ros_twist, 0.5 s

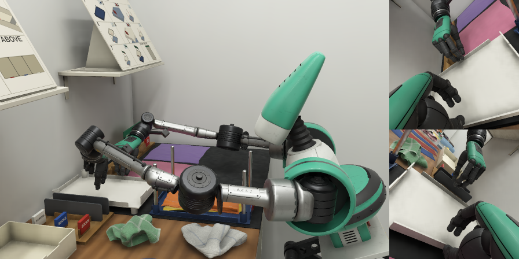R 763 -85 56, 16 29 -94, 20 93 32, 22, tips 15 28 124, 24 65 126, 6 66 125, -10 40 65, -22 39 59. L 765 107 89, 18 -10 -98, -24 96 -14, 21, tips 15 -29 124, 23 -64 125, 6 -65 125, -10 -40 66, -21 -39 60. Base. Camera 219 1161 556, 21 -94 -25, -98 -22 0

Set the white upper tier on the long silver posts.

right_twist: {linear: {x: -0.003, y: -0.004, z: -0.023}, angular: {x: 0.00, y: -0.05, z: 0.08}}
right_gripper: {position: 0.013}
right_thumb: {thumb_x: 0.001, thumb_y: 0.009, thumb_z: -0.002}
right_index: {index_x: 0.000, index_y: -0.005, index_z: -0.002}
right_middle: {middle_x: 0.000, middle_y: -0.005, middle_z: -0.002}
right_ring: {ring_x: 0.000, ring_y: 0.000, ring_z: 0.000}
right_little: {little_x: 0.001, little_y: 0.001, little_z: -0.002}
left_twist: {linear: {x: 0.000, y: 0.000, z: 0.000}, angular: {x: 0.00, y: 0.00, z: 0.00}}
left_gripper: {position: 0.021}
left_thumb: {thumb_x: 0.000, thumb_y: 0.000, thumb_z: 0.000}
left_index: {index_x: 0.000, index_y: 0.000, index_z: 0.000}
left_middle: {middle_x: 0.000, middle_y: 0.000, middle_z: 0.000}
left_ring: {ring_x: 0.000, ring_y: 0.000, ring_z: 0.000}
left_little: {little_x: 0.000, little_y: 0.000, little_z: 0.000}
cmd_vel: {linear: {x: 0.000, y: 0.000}, angular: {z: 0.000}}
